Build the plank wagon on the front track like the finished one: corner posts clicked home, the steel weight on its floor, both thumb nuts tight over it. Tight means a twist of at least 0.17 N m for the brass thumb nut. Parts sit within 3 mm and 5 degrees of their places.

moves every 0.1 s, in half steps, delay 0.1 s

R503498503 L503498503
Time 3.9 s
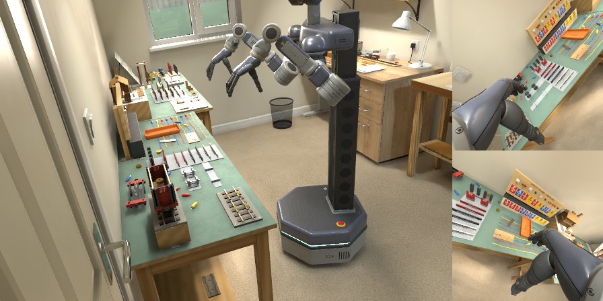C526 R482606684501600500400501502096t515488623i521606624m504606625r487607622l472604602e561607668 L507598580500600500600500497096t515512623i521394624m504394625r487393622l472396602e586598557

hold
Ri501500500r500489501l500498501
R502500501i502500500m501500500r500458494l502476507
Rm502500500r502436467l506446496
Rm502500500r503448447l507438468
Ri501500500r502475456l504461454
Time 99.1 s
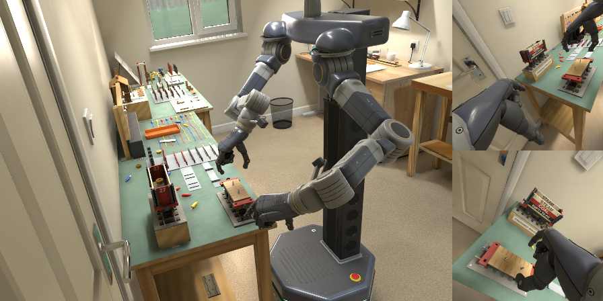C526 R489642507501600495404500471044t515506620i515587621m506543574r490541565l479539559e499620590 L510645436484592536594525478072t515512623i515394623m506457575r490460566l479461560e597608462

B499497512
B499491529
B499486545
B498484555
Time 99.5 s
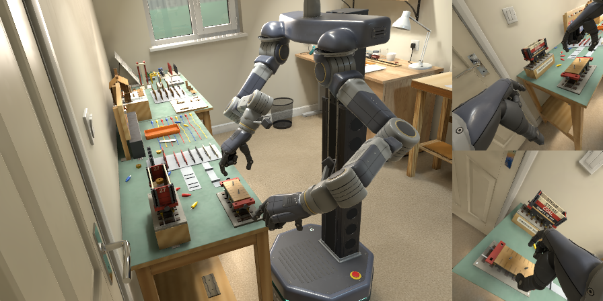C526 R493643503502600495406500465044t515506620i515587621m506543574r490541565l479539559e498620588 L518645434482592535596525484072t515512623i515394623m506457575r490460566l479461560e601608464

B498483557
B498485552
B499489539
B500494521
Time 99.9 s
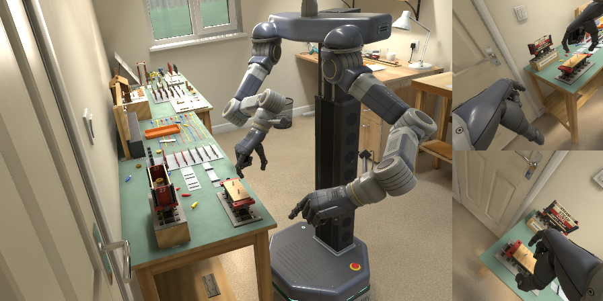C526 R505642498502600495413500450044t515506620i515587621m506543574r490541565l479539559e496620581 L542644433477592531597525499072t515512623i515394623m506457575r490460566l479461560e619608477

hold
hold
hold
hold
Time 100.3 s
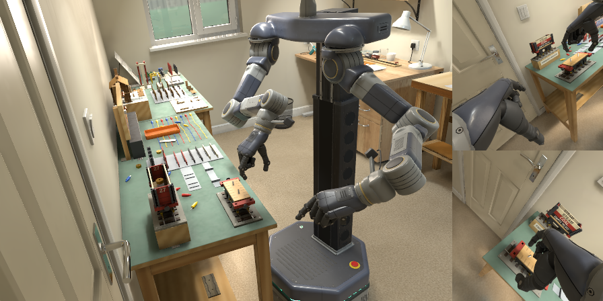C526 R507643497503600495414500448044t515506620i515587621m506543574r490541565l479539559e496620580 L544645433476592531597525501072t515512623i515394623m506457575r490460566l479461560e622608479

hold
hold
hold
hold
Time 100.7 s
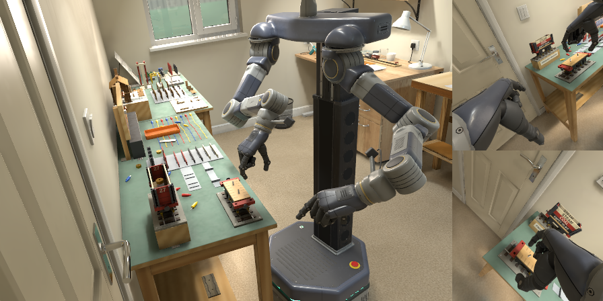C526 R507642497503600495414500448044t515506620i515587621m506543574r490541565l479539559e496620580 L544645433476592531597525501072t515512623i515394623m506457575r490460566l479461560e622608479

hold
hold
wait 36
R498480508500502500500t500502498i500497496
R493464515500504500500t500509490i501488487
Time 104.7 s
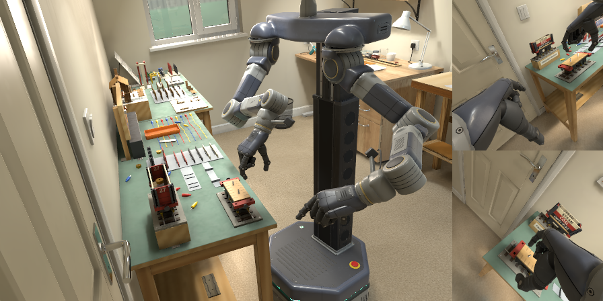C526 R507643497503600495414500448044t515506620i515587621m506543574r490541565l479539559e496620580 L544645433476592531597525501072t515512623i515394623m506457575r490460566l479461560e622608479

R485468531500510500500t501512487i501488488
R473480548500516500500t501510489i501490492
R460496570500524500500t501508495i500499498
R449510587502530499500t500501498i500497499
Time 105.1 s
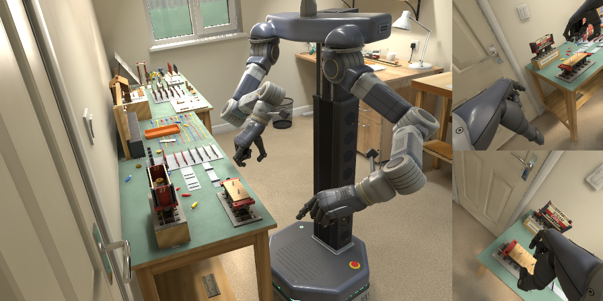C526 R503637503502600495411500455026t516518608i516574608m506543574r490541565l479539559e494620581 L544645433476592531597525501072t515512623i515394623m506457575r490460566l479461560e622608479

R445516594502534499500e485530558
R447514586500532500500t500501499i501496499m500500499r500500499l500501499e470514558
R461510568500524500500t500501500i500499500m500500501r500500501l500500501e426462545
R472508552502518501500t500502500i500498500m500500499r499500500l501500500e409432531
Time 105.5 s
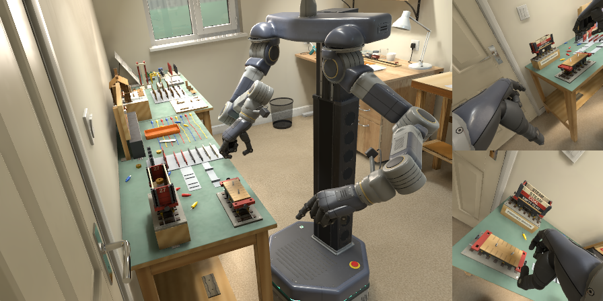C526 R492639522502600494403501477023t516520606i517571607m506543574r491541565l479539559e490626594 L544645433476592531597525501072t515512623i515394623m506457575r490460566l479461560e622608479

R474508546504516501500i499501500m500500501r500500501l500500501e431440527
R477508541502514499500t500501500i500501500e455458526
R474508546501516498500e461464532
R461510568502524499500e458464550
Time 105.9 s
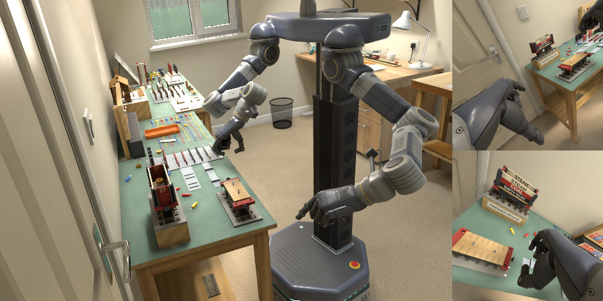C526 R486641531501600495401501490020t516522606i517571607m506543574r490541566l478539560e475614601 L544645433476592531597525501072t515512623i515394623m506457575r490460566l479461560e622608479

R448514589502532499500e459464567
R444516596502534499500e466470578
R445516594502534499500e478480581
R445514592502534501500e486484581
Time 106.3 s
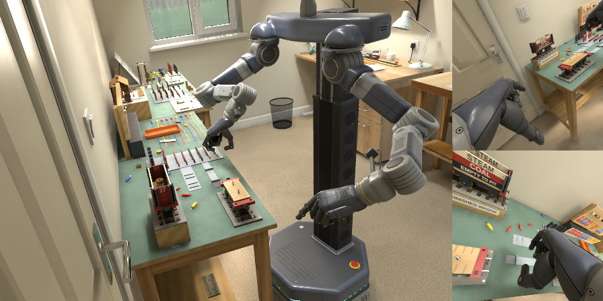C526 R475644549501600496401501511020t516522606i517572607m506543575r491541566l478539560e467607616 L544645433476592531597525501072t515512623i515394623m506457575r490460566l479461560e622608479

R445514592502534501500e484468581
R445514592502534499500e482450580
R445514592501532498500e485434577
R445516594500532500500e490426574
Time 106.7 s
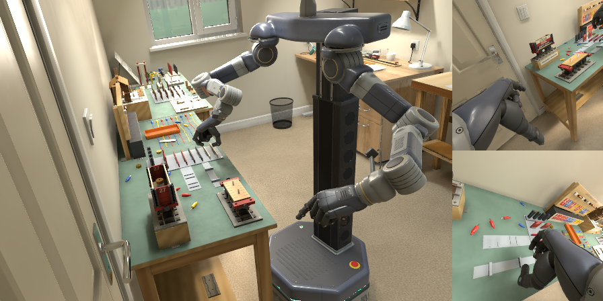C526 R463648569500600496407502537020t516522606i517572607m506543575r491541566l478539560e463600634 L544645433476592531597525501072t515512623i515394623m506457575r490460566l479461560e622608479

R445516594502534501500e498434568
R445514594502534499500e512460566
R445514592502534499500e521486569
R445516592502534501500e527498564
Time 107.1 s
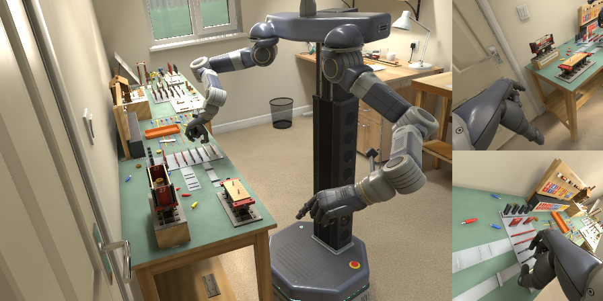C526 R451651589500600497419502559020t516522606i517572607m506543575r491541566l478539560e463587650 L544645433476592531597525501072t515512623i515394623m506457575r490460566l479461560e622608479

R445516594500534500500e530500559
R445514594501534498500e530500553
R445514592502532499500e527498543
R446516590502532501500e523500534
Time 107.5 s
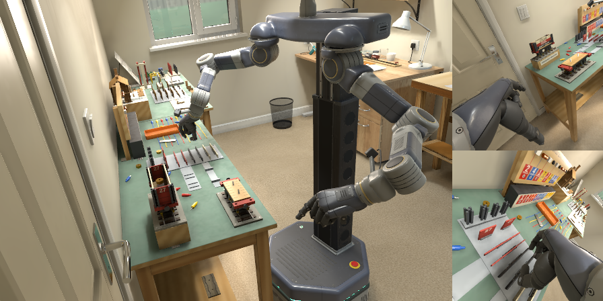C526 R439655610500600498437502578020t516522606i517572607m506543575r491541566l478539560e470587664 L544645433476592531597525501072t515512623i515394623m506457575r490460566l479461560e622608479

R445516592502534501500e521502529
R445514592502534501500e516502522
R445514592502534501500e512502514
R445516592500534500500e508502509
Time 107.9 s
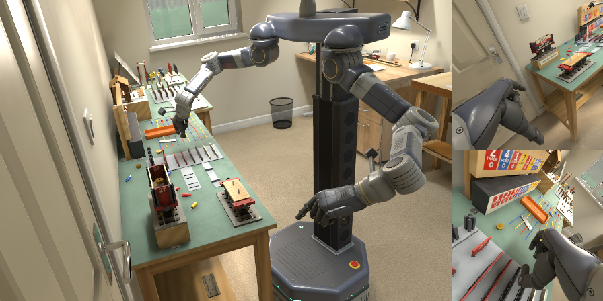C526 R426658630500600499459501591020t516522606i517572607m506543575r491541566l478539560e475587671 L544645433476592531597525501072t515512623i515394623m506457575r490460566l479461560e622608479

R445516592500534500500e507512504
R445514592502532501500e500520494
R448516591502532501500e492516485
R449516585502530501500e484510476
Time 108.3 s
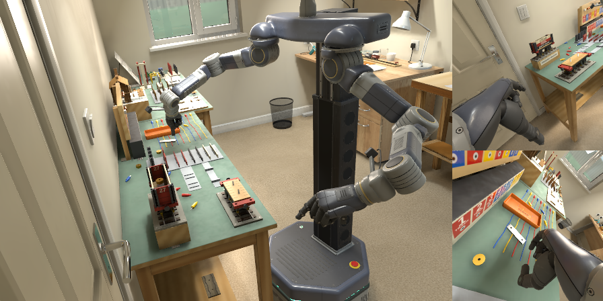C526 R414662650501600499484501599020t516522606i517572607m506543575r491541566l478539560e476589672 L544645433476592531597525501072t515512623i515394623m506457575r490460566l479461560e622608479

R455522574502528501500e479512466
R467536553502520501500
R482546532501512502500
R493544515
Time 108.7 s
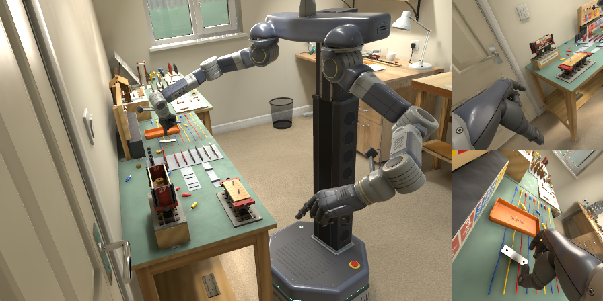C526 R404668666501600500504500600020t516522606i517572607m506543575r491541566l478539560e473592665 L544644433476592531597525501072t515512623i515394623m506457575r490460566l479461560e622608479

R501532504
R502514501
hold
R502498501500500500500
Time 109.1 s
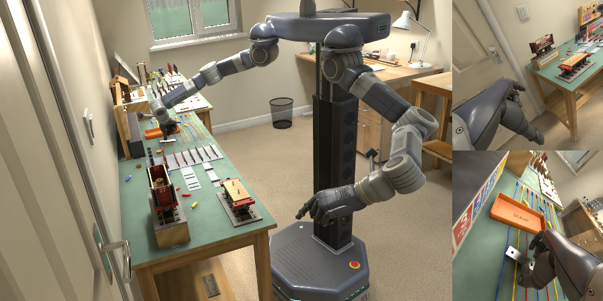C526 R403675668500600500506500600020t516522606i517572607m506543575r491541566l478539560e472596662 L544645433476592531597525501072t515512623i515394623m506457575r490460566l479461560e622608479

hold
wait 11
R500514500
R500526500
R500528500
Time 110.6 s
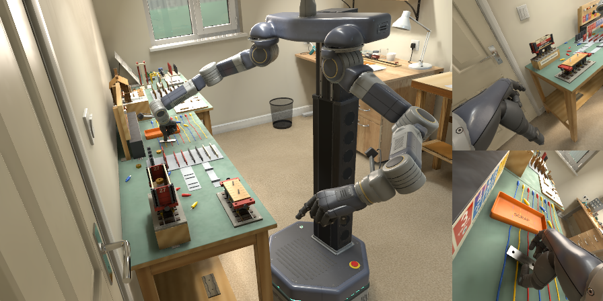C526 R403677667500600500506500600020t516522606i517572607m506543575r491541566l478539560e472597662 L544645433476592531597525501072t515512623i515394623m506457575r490460566l479461560e622608479

R500522500
R502514501
hold
Ri500500501
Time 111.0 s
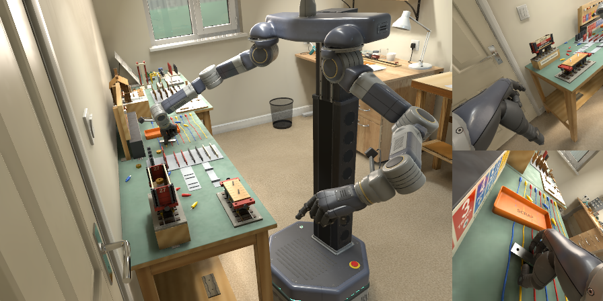C526 R403681667500600500506500600020t516522606i517571607m506543575r491541566l478539560e472600659 L544645433476592531597525501072t515512623i515394623m506457575r490460566l479461560e622608479

hold
hold
hold
R502500501
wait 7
Ri499501500
hold
Rt501505500i500495500
hold
hold
Ri500495500
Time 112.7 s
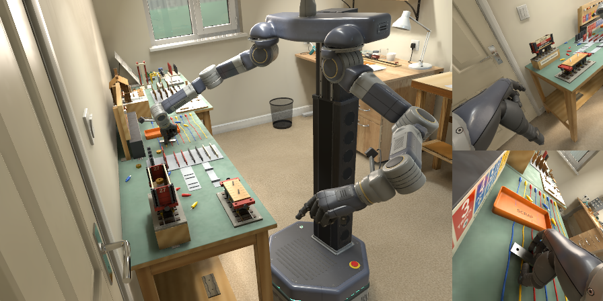C526 R403681667500600500506500600015t517525606i517568607m506543575r491541566l478539560e472599659 L544645433476592531597525501072t515512623i515394623m506457575r490460566l479461560e622608479

Rt500501500i500495500
Rt500502500
Rt500503500i500495500
Rt500504500i500501500
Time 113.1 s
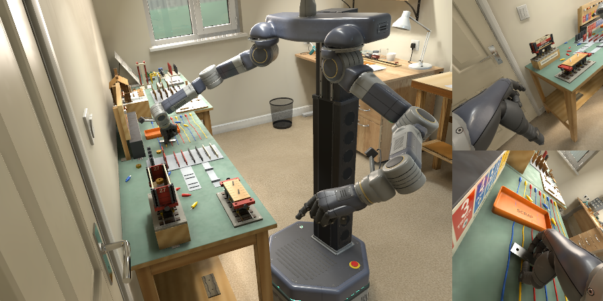C526 R403681667500600500506500600010t517528606i518563608m506543574r491541566l478539560e472600659 L544645433476592531597525501072t515512623i515394623m506457575r490460566l479461560e622608479

Rt500501499i500498499m500500499
Rt501504498i501495498m500500497r500500497l501500498
Rt501507497i502491496
Rt501508497m500500497l501501497
R502496501t501509497i502490496m500500497r499500497
R502488501m500500497l501500497
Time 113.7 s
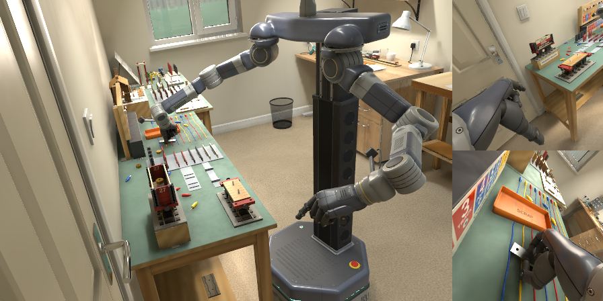C526 R403681667500600500506500600008t518530606i518563607m506543571r491541563l479539558e472600659 L544645433476592531597525501072t515512623i515394623m506457575r490460566l479461560e622608479

R502474501m500500497r500500497l500500498
R506456493500496500500t500509496m500500497r500500497l500500498e500474521
R512448481500492500500
R524454461500482500500m500500497r500501497l500501498
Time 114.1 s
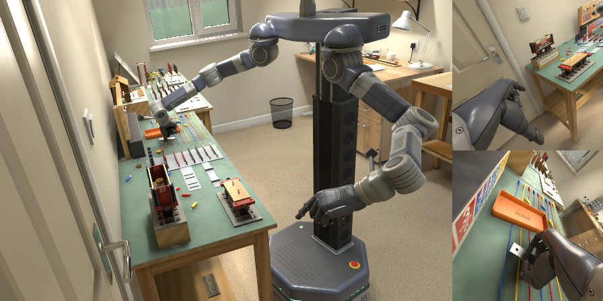C526 R403676667500600500505500600008t518530607i519562608m506543568r490541560l479540555e472597662 L544644433476592531597525501072t515512623i515394623m506457575r490460566l479461560e622608479

R536466442500474500500
R543476425500468500500e512486524
R546480418498464499500m500501498r500501498l500501498e507486517
R548480416499462498500e505488512
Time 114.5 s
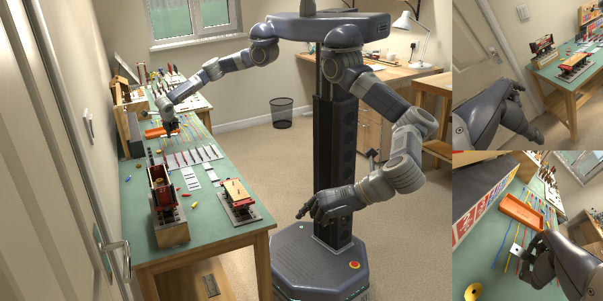C526 R410668654500600500487500599008t518530607i519562608m506543565r490541558l478541553e475592669 L544645433476592531597525501072t515512623i515394623m506457575r490460566l479461560e622608479

R548478416500464500500e502490507
R548480416500464500500e496492499
R546480416498462499500e492490493
R546480416498462499500e488494486
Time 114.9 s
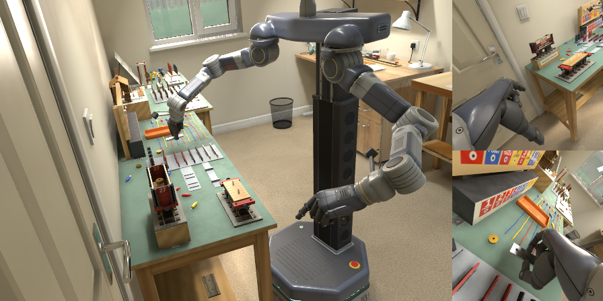C526 R420664636500600500460500591008t518530607i519562608m506544563r490542556l478542551e476590671 L544645433476592531597525501072t515512623i515394623m506457575r490460566l479461560e622608479

R548480416500464500500e484492483
R548480416500464500500e480490477
R548480416498462499500e479492473
R546480416499462498500e478494470
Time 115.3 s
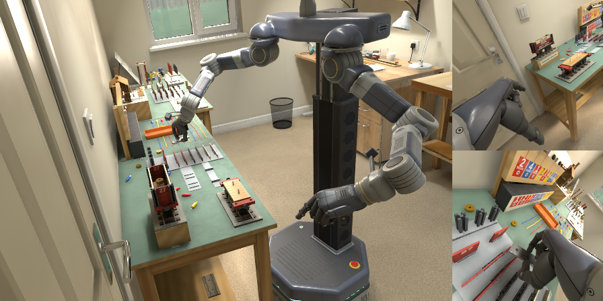C526 R430660617500600500435500576008t518530607i519562608m506544563r490542556l478542551e473588667 L544645433476592531597525501072t515512623i515394623m506457575r490460566l479461560e622608479

R546478418500464500500e475496463
R546478418500464500500e473494457
R547480418498464499500e474494453
R548480416498462499500e476496449
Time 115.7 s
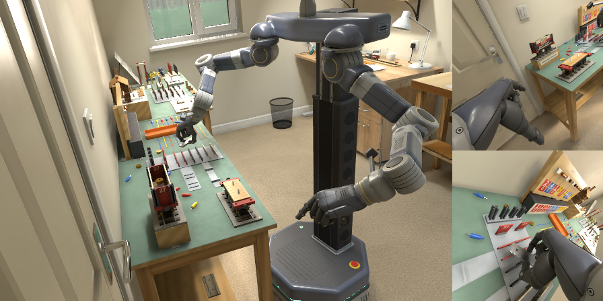C526 R440655598500600500417500555008t518530607i519562608m506544563r490542556l478542551e467587659 L544645433476592531597525501072t515512623i515394623m506457575r490460566l479461560e622608479

R548480416500462500500e476498441
R546480418500464500500e477496437
R546480418498464499500e480494440
R547480418498462499500e483492437
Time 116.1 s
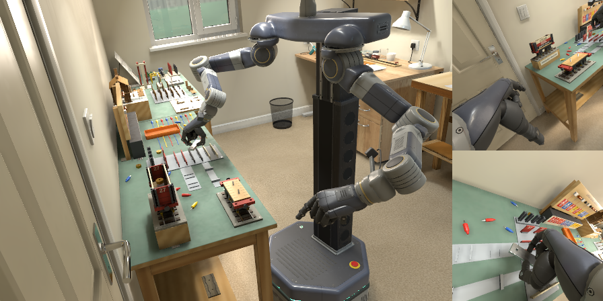C526 R450651579500600500404500530008t518530607i519562608m506544563r490542556l478542551e462586646 L544645433476592531597525501072t515512623i515394623m506457575r490460566l479461560e622608479

R547478418498462499500e486492435
R546478418498464499500e488490434
R546480418500464500500e491490433
R547480420500462500500e497492432
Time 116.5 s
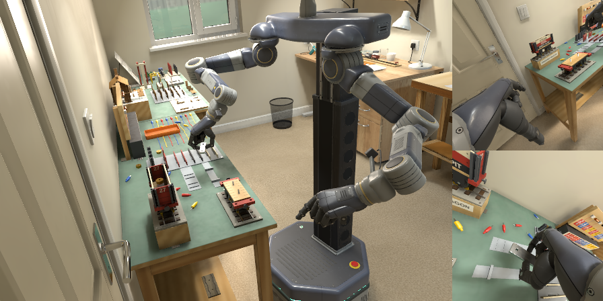C526 R461647560500600500400500502008t518530607i519562608m506544563r490542556l478542551e459584632 L544645433476592531597525501072t515512623i515394623m506457575r490460566l479461560e622608479

R547478418498462499500e501492434
R546478418498464499500e503490434
R545480420498464499500e507490435
R543480425498464501500e509490442
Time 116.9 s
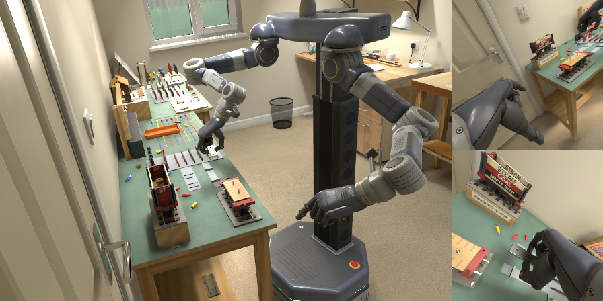C526 R471643541500600500404500473008t518530607i519562608m506544563r490542556l478542551e458582617 L544645433476592531597525501072t515512623i515394623m506457575r490460566l479461560e622608479

R539486432498468501500e509490450
R531502447498476499500e511498457
R522516463498482499500
R511526483
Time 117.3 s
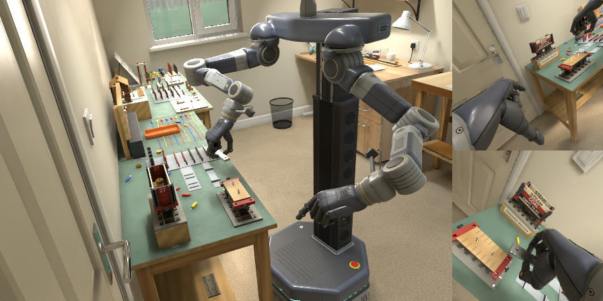C526 R479641526500600500412500452008t518530607i519562608m506544563r490542556l478542551e460580605 L544645433476592531597525501072t515512623i515394623m506457575r490460566l479461560e622608479

R506528495500496500500
R502516501
hold
hold
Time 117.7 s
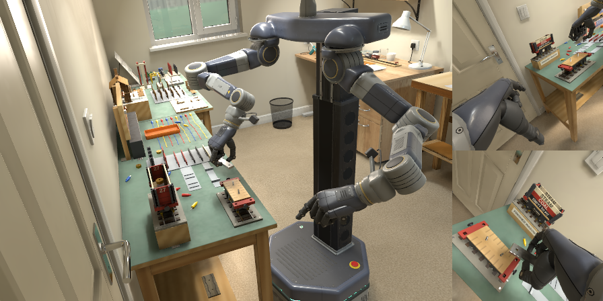C526 R481646523500600500415500447008t518530607i519562608m506544563r490542556l478542551e461583603 L544645433476592531597525501072t515512623i515394623m506457575r490460566l479461560e622608479

hold
Rt502508496i501490494m500501499r499501500
hold
hold
hold
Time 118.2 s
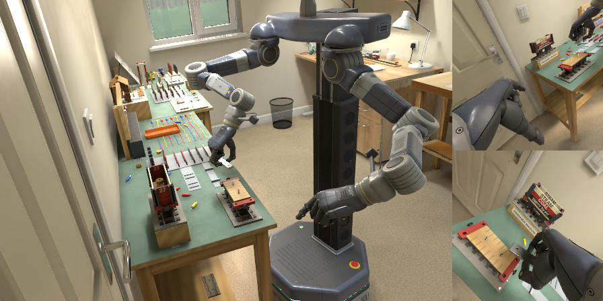C526 R480646523500600500415500447009t519530607i518562608m506545562r490543556l478542551e461583603 L544645433476592531597525501072t515512623i515394623m506457575r490460566l479461560e622608479

B500500496
B501500484
B502500466
B502501450
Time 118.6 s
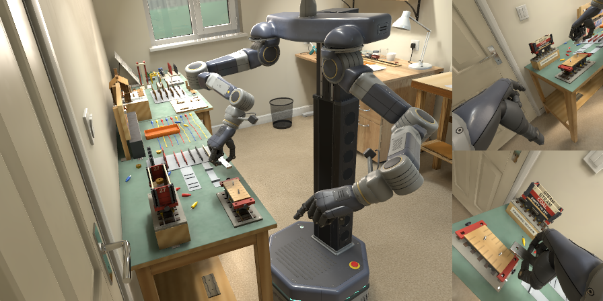C526 R479646525500600500414500449009t520530607i518562608m506545562r490543556l478542551e461583606 L541645433477592532597525500072t515512623i515394623m506457575r490460566l479461560e620608479

B502501443
B503500443
Rt499509496 B503500451
B501500465
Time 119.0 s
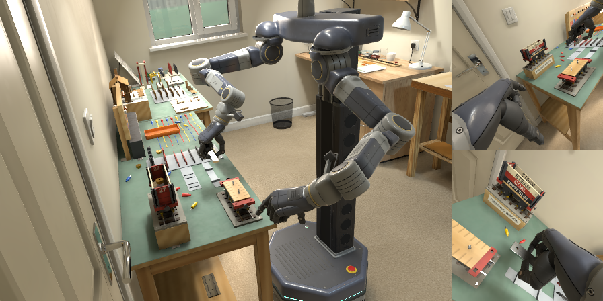C526 R469646541500600500407500464009t520530607i518562608m506545562r490543556l478542551e465583624 L515645441482592535596525484072t515512623i515394623m506457575r490460566l479461560e600608472

R504498501 B500500483
hold
hold
hold
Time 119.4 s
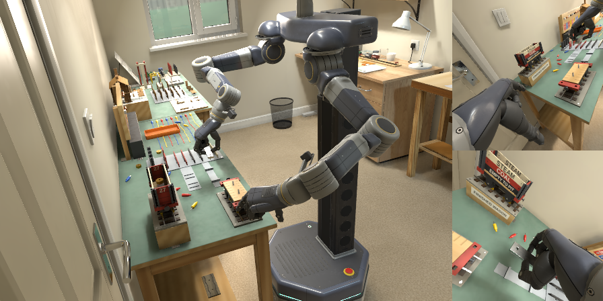C526 R466646548500600500405500470009t519530607i518562608m506545562r490543556l478542551e467583631 L505645445485592536594525477072t515512623i515394623m506457575r490460566l479461560e592608471

hold
hold
hold
hold
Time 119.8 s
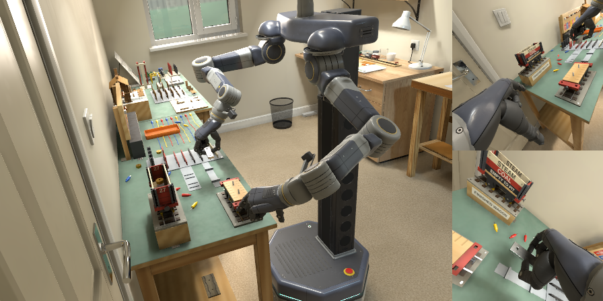C526 R466646548500600500405500470009t519530607i518562608m506545562r490543556l478542551e467583631 L505645445485592536594525478072t515512623i515394623m506457575r490460566l479461560e592608471

hold
hold
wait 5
Rt498509496
hold
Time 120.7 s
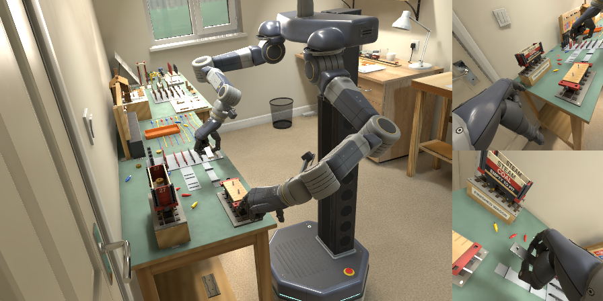C526 R466646548500600500405500470009t519530607i518562608m506545562r490543556l478542551e467583630 L505645445484592536594525478072t515512623i515394623m506457575r490460566l479461560e592608471

hold
hold
hold
hold
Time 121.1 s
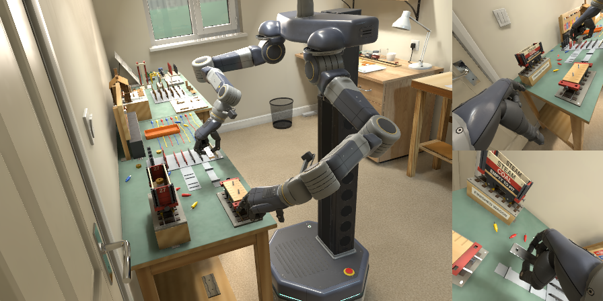C526 R466646548500600500405500470009t517530607i518563608m506545562r490543556l478542551e467583630 L505645445484592536594525478072t515512623i515394623m506457575r490460566l479461560e592608471

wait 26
R502482501
R506468495
R514466481
R522476467
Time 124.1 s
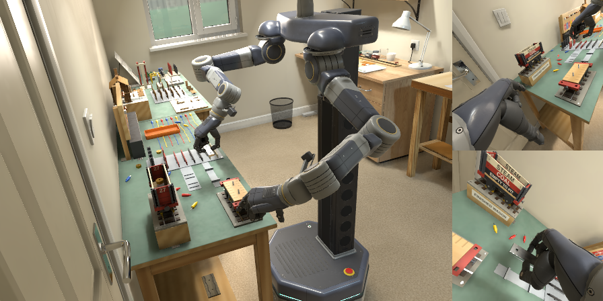C526 R466643547500600500405500470009t517530607i518563608m506545562r490543556l478542551e467582630 L505645445484592536594525478072t515512623i515394623m506457575r490460566l479461560e592608471

R533492447e509500434
R542508429e518506413
R546514422500502500500e523506409
R549514421e532510407
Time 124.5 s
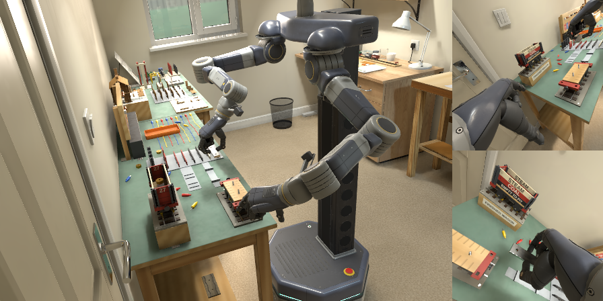C526 R473641535500600500405500470009t517530607i518563608m506545562r490543556l478542551e469582616 L505645445484592536594525478072t515512623i515394623m506457575r490460566l479461560e592608471

R549514421e540514408
R548516423499500502500e544512415
R544518430e546510424
R537522440e544512438
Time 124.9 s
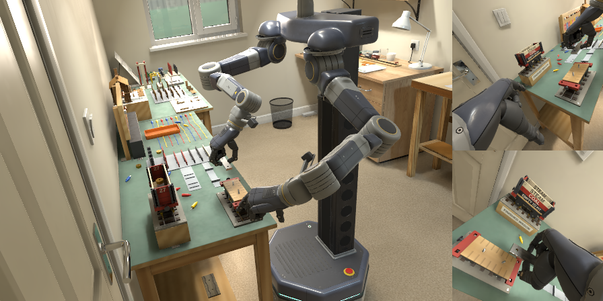C526 R483645517500600501404500471009t517530607i518563608m506545562r490543556l478542551e477584597 L505645445484592536594525478072t515512623i515394623m506457575r490460566l479461560e592608471

R527534460e535518458
R515544477498502499500e526522474
R506540493
R502530501
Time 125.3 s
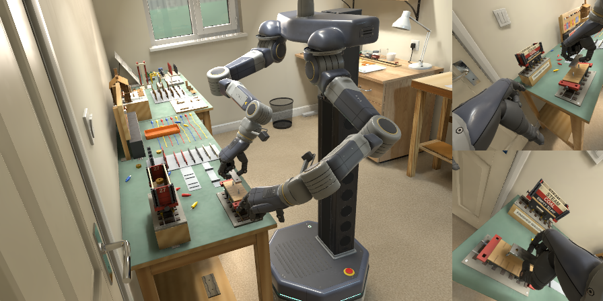C526 R489653507500600501404500471009t517530607i518563608m506545562r490543556l478542551e485588587 L506645445484592536594525478072t515512623i515394623m506457575r490460566l479461560e592608471

R501514502
hold
hold
hold
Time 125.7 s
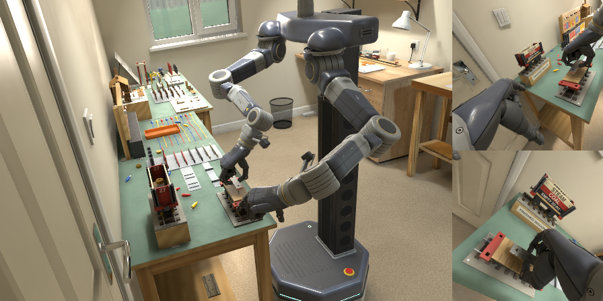C526 R489657507500600500404500472009t517530607i518563608m506545562r490543556l478542551e485590586 L505645445484592536594525478072t515512623i515394623m506457575r490460566l479461560e592608471

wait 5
Rt501509496
hold
hold
hold
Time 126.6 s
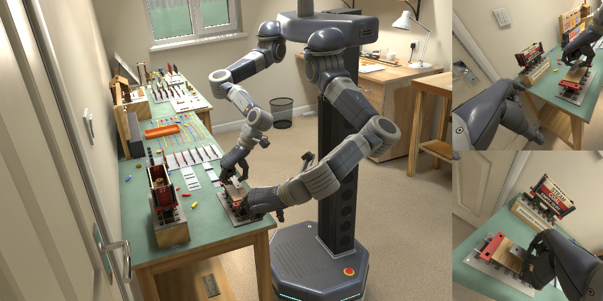C526 R489657507500600500404500472009t517530607i518563608m506545562r490543556l478542551e485590586 L505645445484592536594525478072t515512623i515394623m506457575r490460566l479461560e592608471

hold
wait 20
R501504502498498501500
R501508504494498500500
R501514504
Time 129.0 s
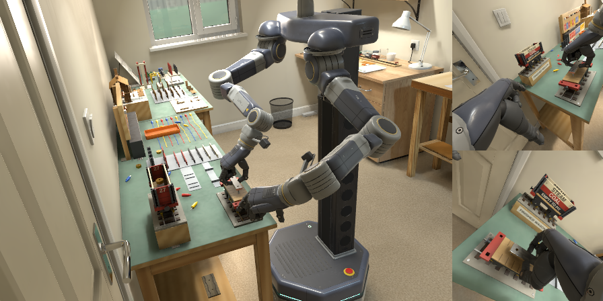C526 R489658507499600499404499471009t518530607i518563608m506545562r490543556l478542551e485590587 L505645445484592536594525478072t515512623i515394623m506457575r490460566l479461560e592608471

R501518502498498499500
R501520502
R501520502
R501512502
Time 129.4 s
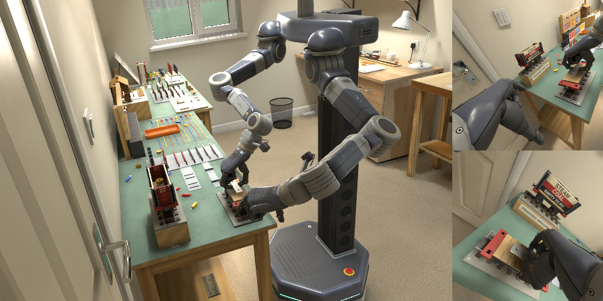C526 R489662507500600498405499470009t518530607i518563608m506545562r490543556l478542551e485593588 L505645445484592536594525478072t515512623i515394623m506457575r490460566l479461560e592608471

hold
hold
hold
hold
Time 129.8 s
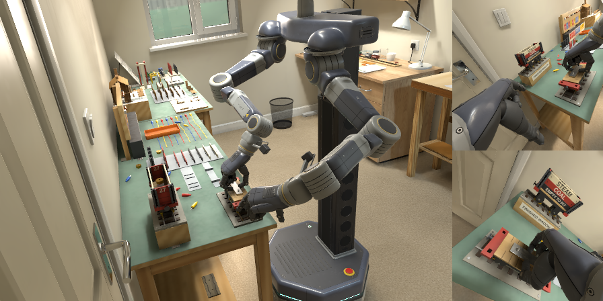C526 R489663507500600497405499470009t518530607i518563608m506545562r490543556l478542551e486594588 L505645445484592536594525478072t515512623i515394623m506457575r490460566l479461560e592608471

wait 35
Rt500504498i501495498
Rt500500499i500499500
Rt500498500i500501500
Rt500497500i500503500
